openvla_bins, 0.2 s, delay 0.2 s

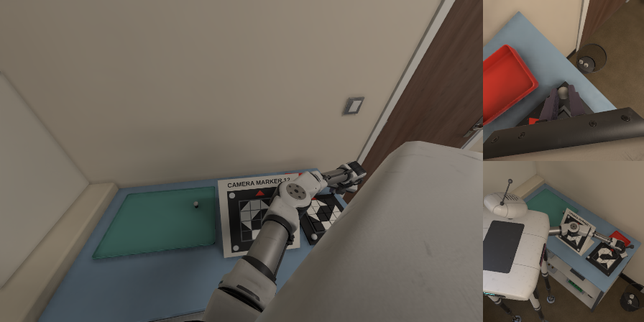R 469 151 812, 17 49 85, 92 23 -32, 20. Base. Head -40 37. Camera 663, 0 -80 -60

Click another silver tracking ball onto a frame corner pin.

128 128 128 128 128 128 1 128 128 128 128 128
